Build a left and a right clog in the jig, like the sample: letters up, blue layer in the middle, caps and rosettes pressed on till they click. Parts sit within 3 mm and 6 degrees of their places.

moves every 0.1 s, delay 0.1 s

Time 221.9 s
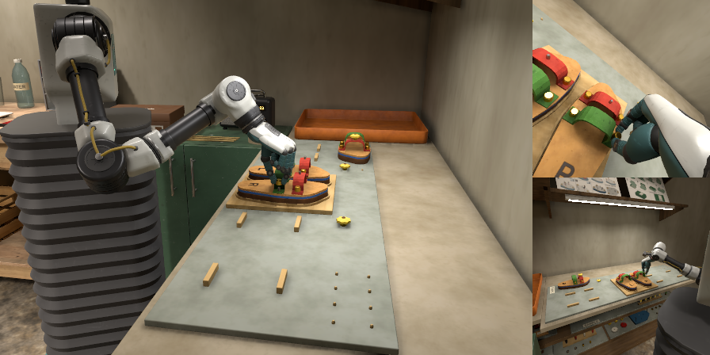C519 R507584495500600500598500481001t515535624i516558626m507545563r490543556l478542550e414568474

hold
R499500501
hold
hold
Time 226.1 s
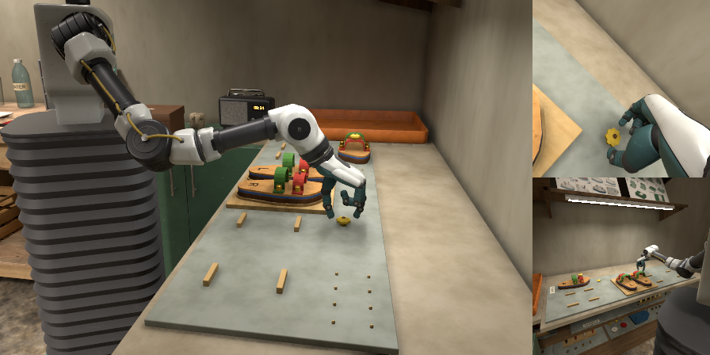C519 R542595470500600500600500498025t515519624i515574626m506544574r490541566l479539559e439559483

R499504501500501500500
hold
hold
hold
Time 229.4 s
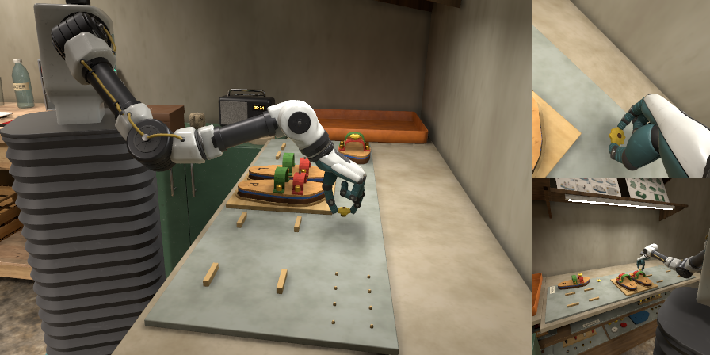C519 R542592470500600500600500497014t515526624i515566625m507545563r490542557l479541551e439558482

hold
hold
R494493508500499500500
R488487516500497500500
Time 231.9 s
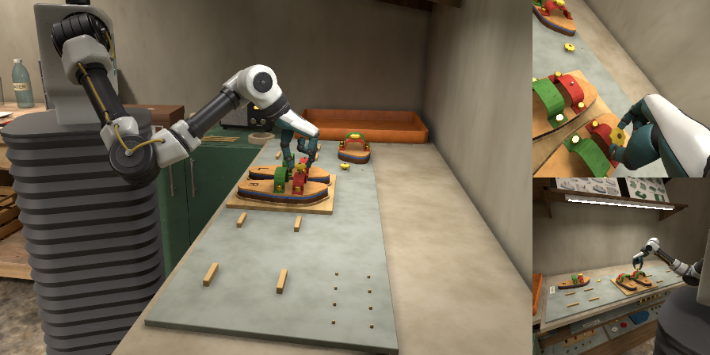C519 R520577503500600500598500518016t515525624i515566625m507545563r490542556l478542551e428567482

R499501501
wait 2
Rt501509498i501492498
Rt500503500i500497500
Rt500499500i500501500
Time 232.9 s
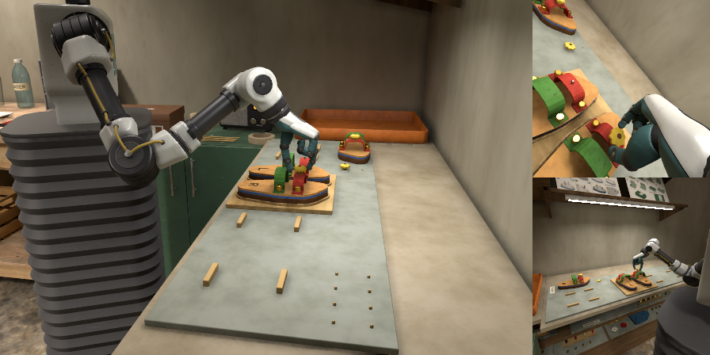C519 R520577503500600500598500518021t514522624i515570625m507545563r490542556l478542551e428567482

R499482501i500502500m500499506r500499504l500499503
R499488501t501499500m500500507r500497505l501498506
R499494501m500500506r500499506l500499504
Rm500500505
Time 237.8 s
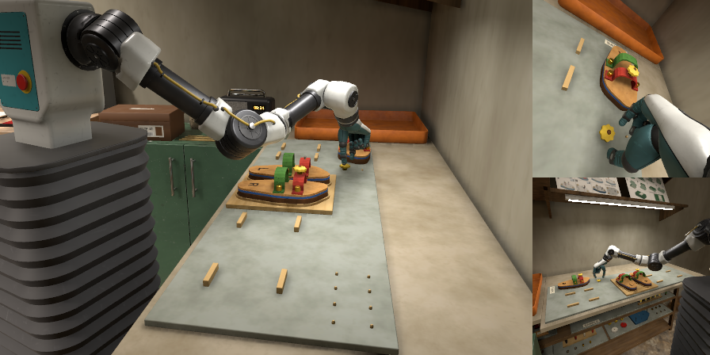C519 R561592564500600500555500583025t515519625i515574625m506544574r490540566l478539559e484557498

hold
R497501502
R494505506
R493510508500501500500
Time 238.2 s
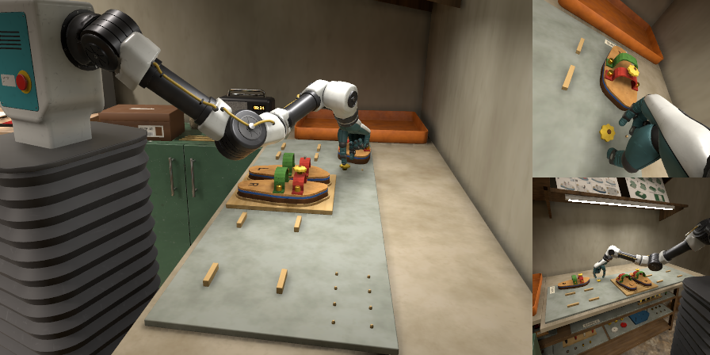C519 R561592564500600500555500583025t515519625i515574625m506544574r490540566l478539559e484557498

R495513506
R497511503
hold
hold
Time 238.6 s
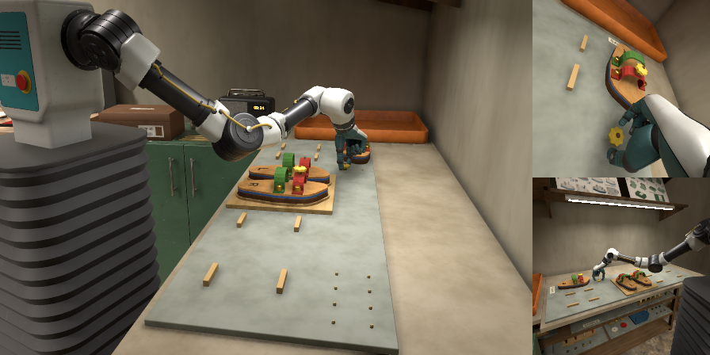C519 R559597567500600500556500583025t515519625i515574625m506544574r490540566l478539559e482559500

hold
Rt500506500i500495500
hold
Ri500495500
Rt500505500i500495500
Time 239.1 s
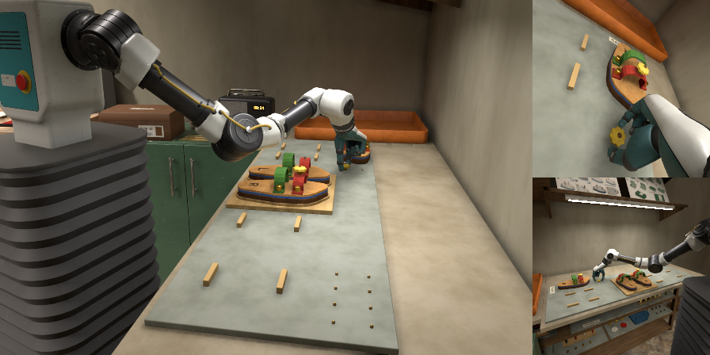C519 R559597567500600500556500583019t515524625i515571625m506544574r490540566l478539559e482559500

Rt500504500i500495500
Rt500501499i500498499
Rt501505498i501494498m500500499r500500499
Rt501510497i502490497m500500497r500500497l501500497
Rt501512498i501489498
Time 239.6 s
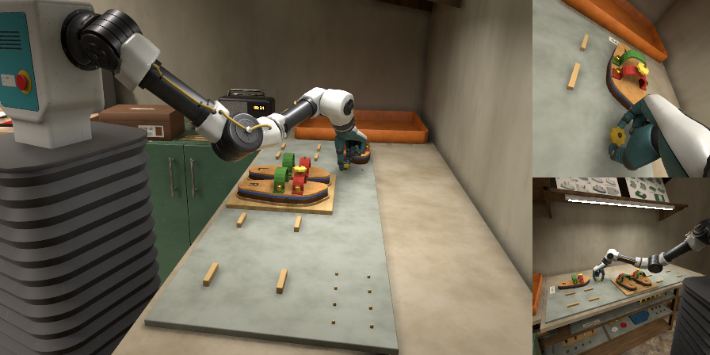C519 R559597567500600500556500583016t515525624i515568625m506544574r490540566l479539559e482559500

R498493499m500500497r500500497
R498488499m500500497r500500497l501501497
R499484499m500500497
R499484500m500500497r500500497
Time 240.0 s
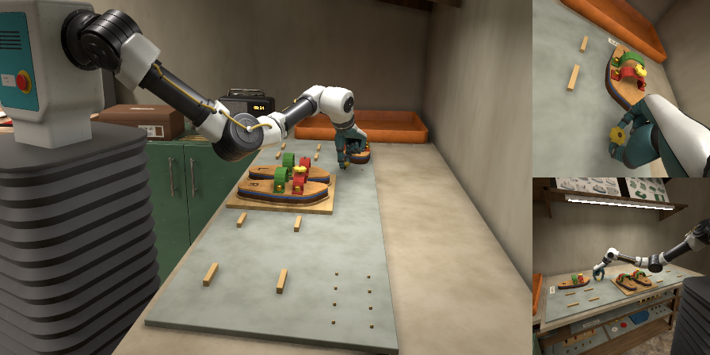C519 R559595567500600500556500583014t515527624i515567625m506544569r490540561l479540555e482559500

R499488500m500500497r500500497l500500498
hold
Rm500500497r500501497l500500498
hold
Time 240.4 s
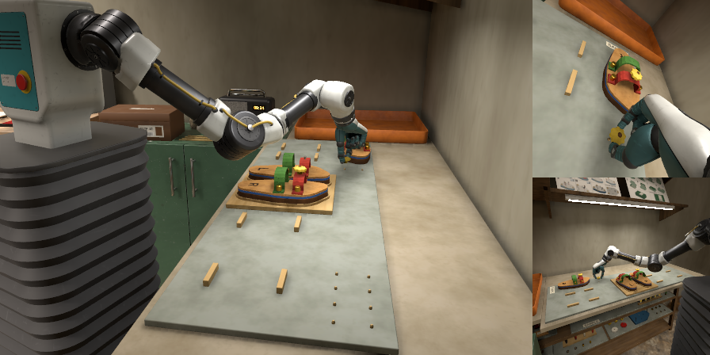C519 R559592567500600500556500583014t515527624i515567625m506544566r490540558l479540552e483558500

hold
R494495495500493500500m500501498r499501499l500501499
R489492491500487500500
R486490487500482500500
R485489486500481500500t500509497r500502499l500501500
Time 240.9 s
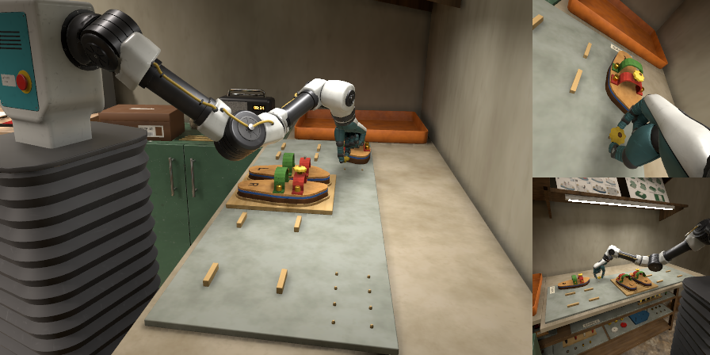C519 R558591565500600500549500587014t515527624i515567625m506545563r490541557l479541551e484557497

R485489486500480500500
R485489487500479500500
R486489487500479501500
R486489486500480501500
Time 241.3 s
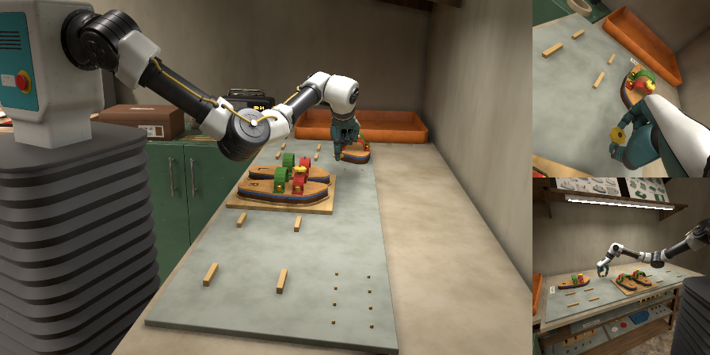C519 R552588560501600500524500597014t515527624i515567625m506545563r490543556l478542551e487554488

R486489486501480500500
R485489486501480500500
R485488486500480500500
R485489486500480501500
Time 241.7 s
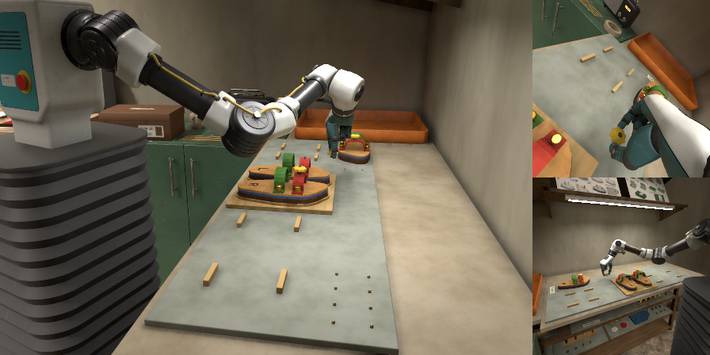C519 R547584555501600500497500600014t515527624i515567625m506545563r490543556l478542551e489549481

R485490486500480501500
R486490486500480501500
R485489486500480500500
R485488486500481500500
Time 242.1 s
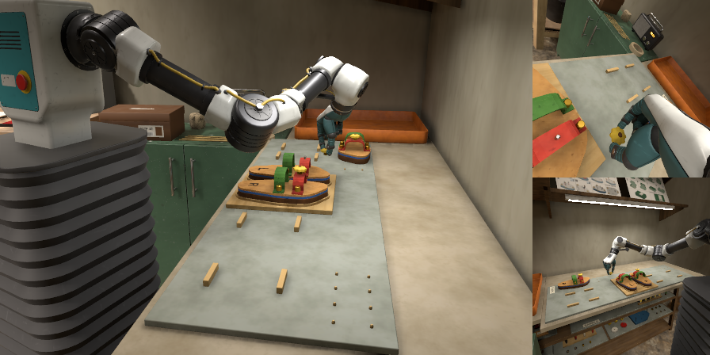C519 R542581550500600500470500595014t515527624i515567625m506545563r490543556l478542551e491545477

R485489486500480500500
R485489486500480500500
R485489487500480500500
R485489486499480500500
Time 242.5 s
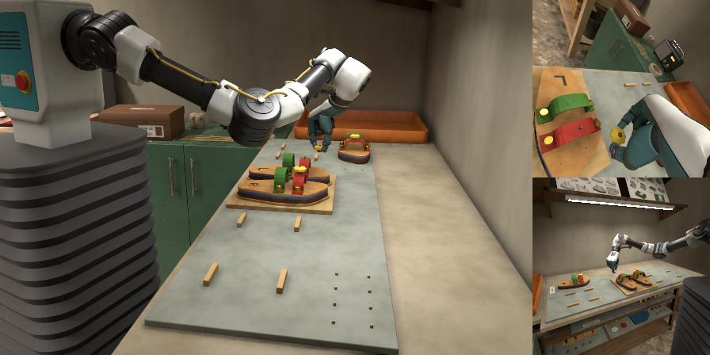C519 R536577545501600501446500584014t515527624i515567625m506545563r490543556l478542551e493542475

R486489486499480501500
R486490487500480501500
R486490488500482500500
R487491489500484500500
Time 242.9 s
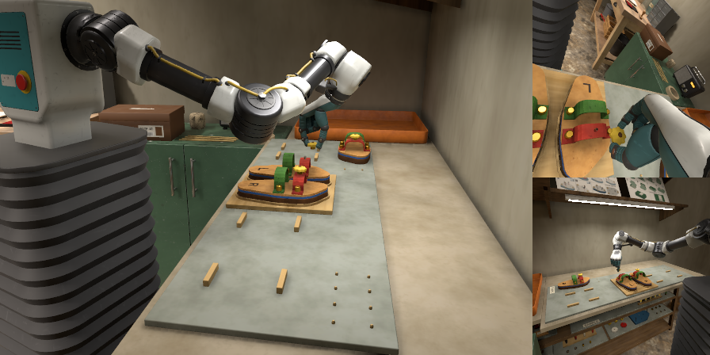C519 R531573539500600501423500564014t515527624i515567625m506545563r490543556l478542551e494540474

R492493492499490500500
hold
R498498500500499500500
hold
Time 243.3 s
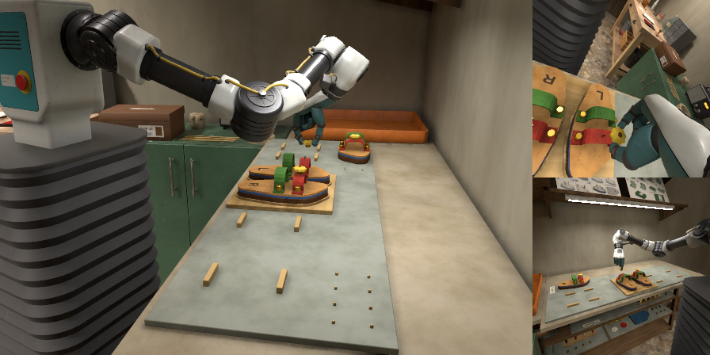C519 R528571537500600500416500555014t515527624i515567625m506545563r490543556l478542551e494539474

hold
R496503496
R493509493
R493512492
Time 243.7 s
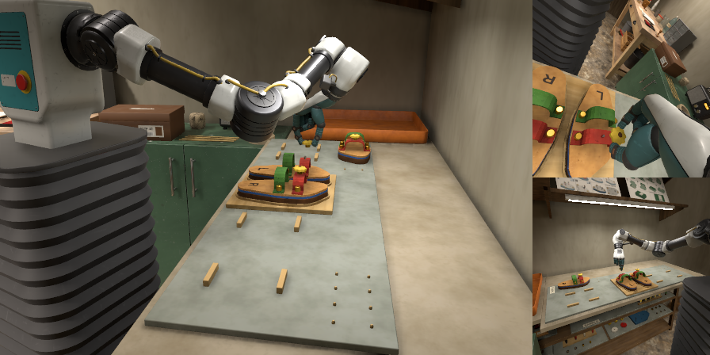C519 R528572537500600500416500554014t515527624i515567625m506545563r490543556l478542551e494539473

R495512495
R497509498
R498508500
hold
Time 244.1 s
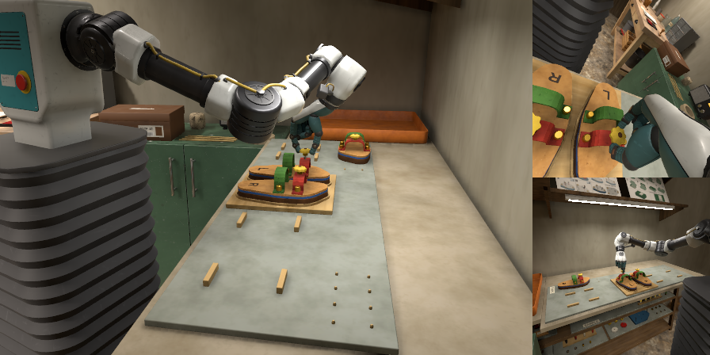C519 R526577534500600500416500554015t515526624i515567625m506545563r490543556l478542551e493539469

R499501500
hold
hold
hold
Rt501505499i501495499
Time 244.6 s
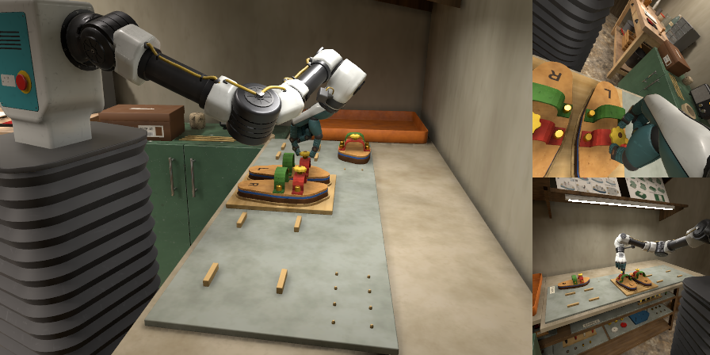C519 R526578535500600500416500554016t515526624i515568626m506545563r490543556l478542551e493539469

R499499500t500501500i500499500
Rt500498500i500502500
R499497500t500496500i500504500
R498491500t500496500i500504500
R498484500i500504500m500500501
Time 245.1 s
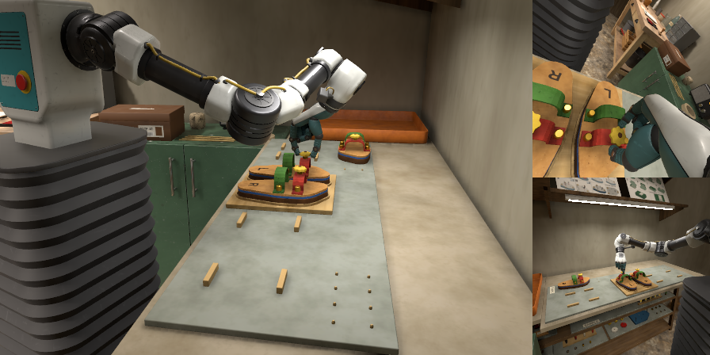C519 R526578535500600500416500554020t515523624i515571626m506545563r490543556l478542551e493540469

R499481500m500499505r500499502l500500503
R499482500m500498507r500498506l500499503
R498488500m500498508r500498504l501498506
Rm500500506r500498506l500499503
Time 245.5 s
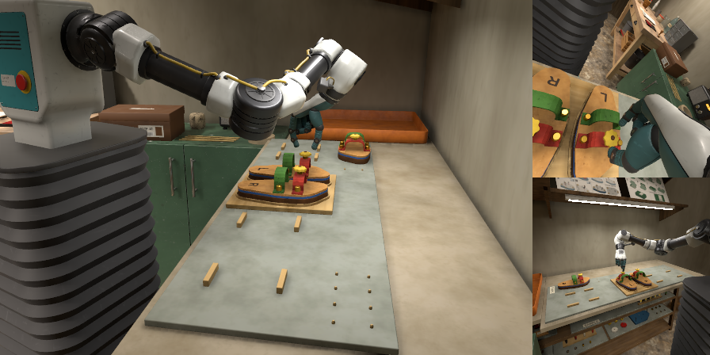C519 R526572535500600500416500554023t515521624i515574626m506543570r490541560l478540555e494536469

Ri500499500m500501504r500499505l500500503
Rm500500502l500500502
Rm500500502
Rm500500501r500500501 B499502496
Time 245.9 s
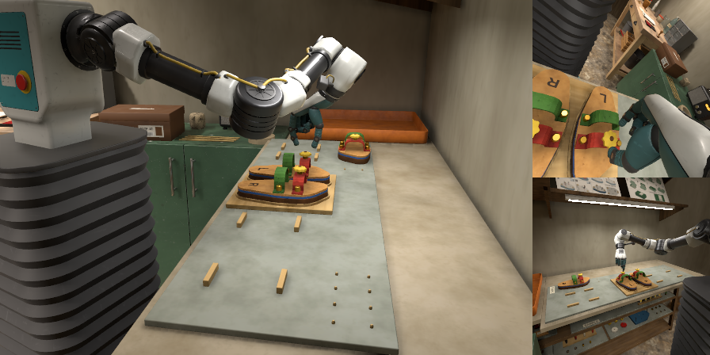C519 R526572535500600500416500554023t515521624i515574626m506543573r490540565l478540558e494536469

Rr500500501l501500501 B496507484
B493515466
Rl500499501 B490522450
Rl500499501 B488527439
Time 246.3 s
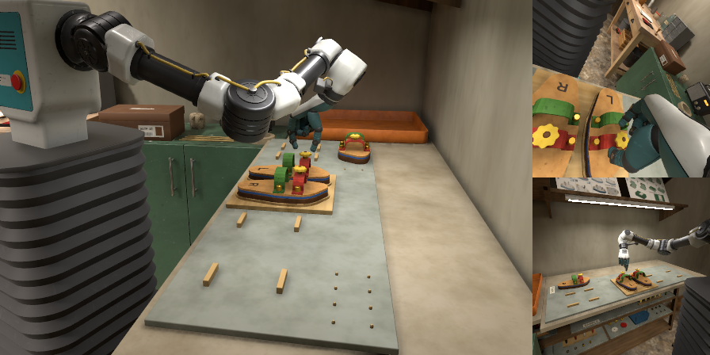C519 R524572525500600500420500560023t515521624i515573626m506543574r490540566l479540559e489536464

R496497499 B487529434
B487529433
B487527438
B489522449
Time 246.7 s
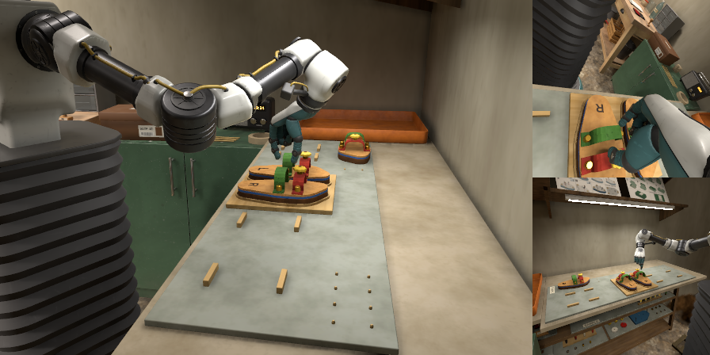C519 R510571499500600500433500574023t515521624i515573626m506543574r490540566l479539560e465536446

B493516464
B497508482
hold
hold
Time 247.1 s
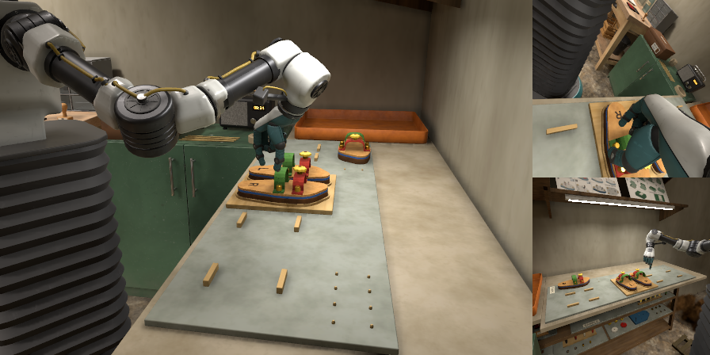C519 R502571488501600500440500580023t515521624i515573626m506543574r490540566l479539560e450536437

hold
hold
hold
R500497508500507500500t500504501i500494500
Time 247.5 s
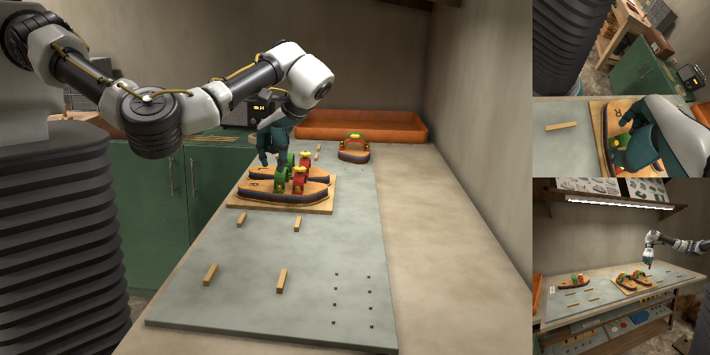C519 R503572488500600500440500580023t515521624i515573626m506543574r490540566l479539560e450536437

R504498514500514500500
R507499520500518500500t500504500i500494500
R507499521500519500500t500506500i500493500
R507499522500520500500t500506500i500494500
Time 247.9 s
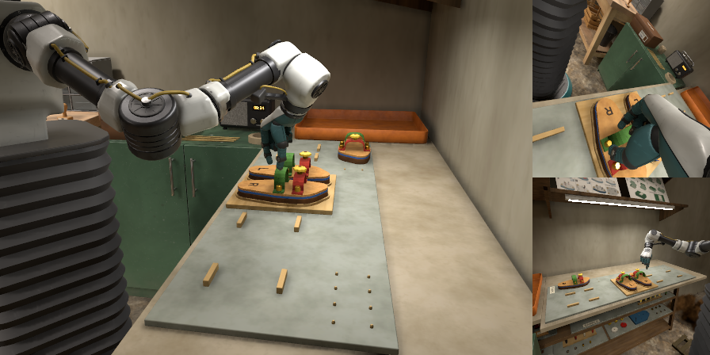C519 R505572494500600500455500589016t515525625i515567626m506543574r490540566l479539560e450537438

R506499522500521499500i500493500
R506498522500521499500t500505500i501493500
R506498521500521499500t500506500i501493500
R506498520500521500500t500506500i501493500
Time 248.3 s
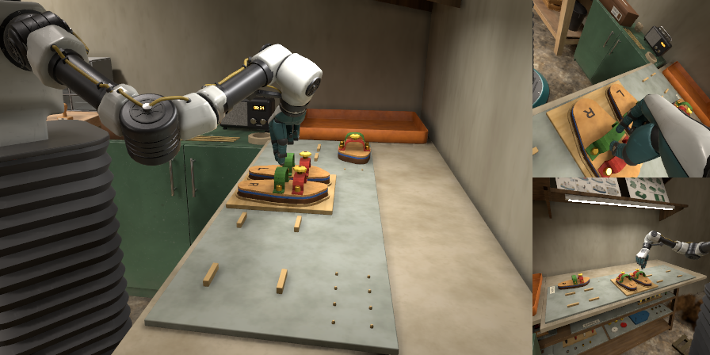C519 R509572503500600500484500599003t515532625i516558626m506543574r490540566l479539560e449541439

R505499520500521500500t500506499i501493499
R505498521500521499500t500506499
R504499520500520499500t500505500
R504499520500520500500t500504500
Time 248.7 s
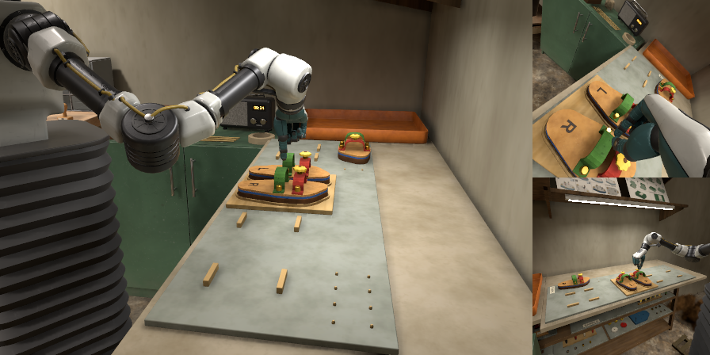C519 R511572510500600500509500600000t515538624i517552625m506543574r490540566l479539560e448544442

R504499519500521500500t500504500
R504498520500521499500t501504499i501495499
R504498519500521499500t501505498m500500497r500500498l500501498
R503498519500520500500i501494498r500500497l501500497
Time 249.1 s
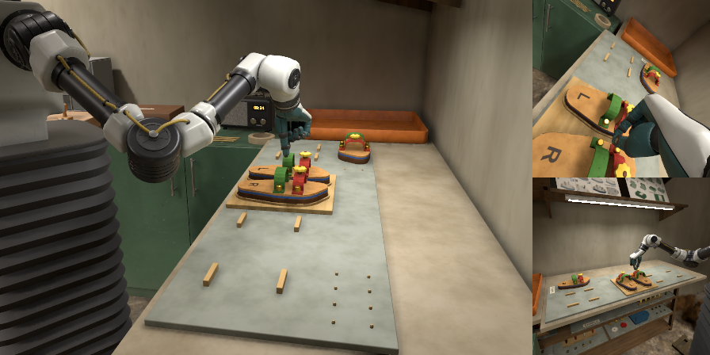C519 R513572517500600500536500593000t515540625i517552626m506543574r490540566l479539560e447552448

R503499518500521500500m500500497r500500497l501500497
R502499518500521500500m500500497r500500497l500500498
R502498518499521499500r500501498l500501498
R502498517499520499500m500500498r500501498
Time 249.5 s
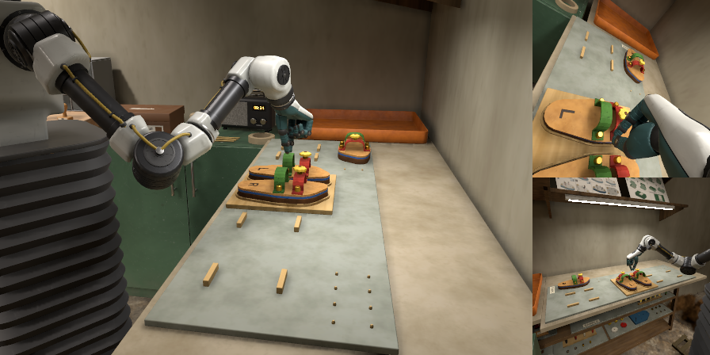C519 R515572525500600500563500577000t515540624i517551625m506543569r490540562l479540556e445563465

R501498517500520499500
R501499516500520500500
R501498516500521500500
R501498516499521500500t500504499i501496499
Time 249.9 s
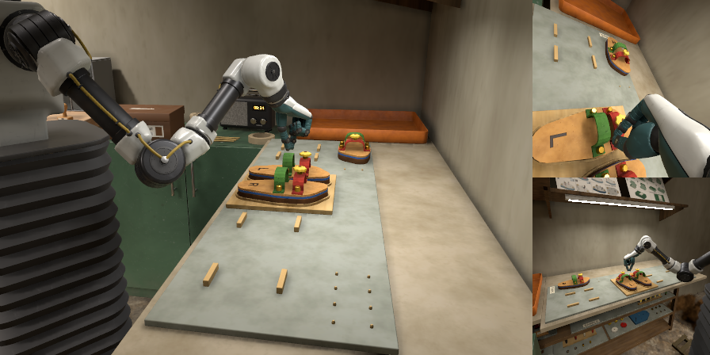C519 R516572530500600500580500560000t515540624i517551625m506543569r490541561l479540555e442567477

R500498516499521499500
R499499516499520500500
R499500515500520500500
R499501514500520500500t500504498
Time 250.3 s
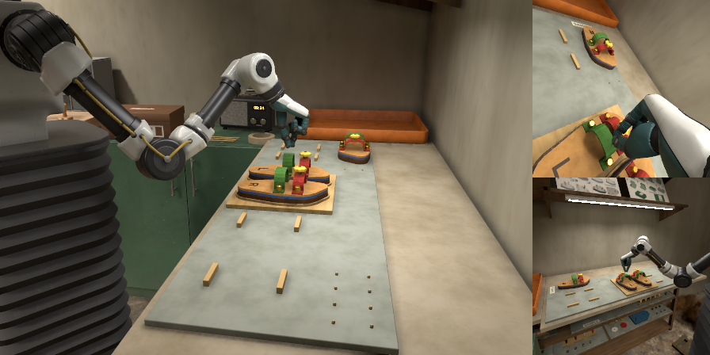C519 R517572537499600500595501533000t515540624i517551626m506543569r490541561l479540555e437570497

R499503514499521499500
R498504514499521499500
R498505514499521500500
R498506514500521500500
